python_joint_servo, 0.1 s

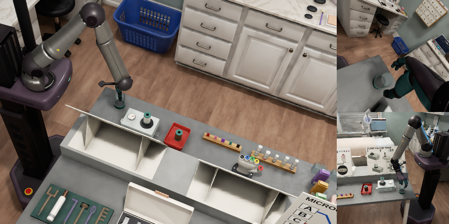R joints -29 46 -17 114 -111 -54 25, 366 199 961, 0 0 -100, -39 92 0, 72, tips 15 3 125, 24 91 126, 6 90 126, -10 40 66, -22 39 59. Torso joints 830. Base. Camera 799 -988 2514, -8 59 -80, 96 27 10
arm.servo_j([-0.514, 0.804, -0.293, 1.986, -1.934, -0.934, 0.441])
arm.gripper.move(0.072)
arm.move_thumb(0.015, 0.003, 0.125)
arm.move_index(0.024, 0.091, 0.126)
arm.move_middle(0.006, 0.090, 0.126)
arm.move_ring(-0.010, 0.040, 0.066)
arm.move_little(-0.022, 0.039, 0.059)
torso.move(0.830)
base.move(0.000, 0.000, 0.000)

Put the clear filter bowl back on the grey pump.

arm.servo_j([-0.506, 0.831, -0.283, 1.980, -1.916, -0.924, 0.417])
arm.gripper.move(0.064)
arm.move_thumb(0.015, 0.007, 0.125)
arm.move_index(0.024, 0.088, 0.126)
arm.move_middle(0.007, 0.085, 0.126)
arm.move_little(-0.021, 0.039, 0.059)
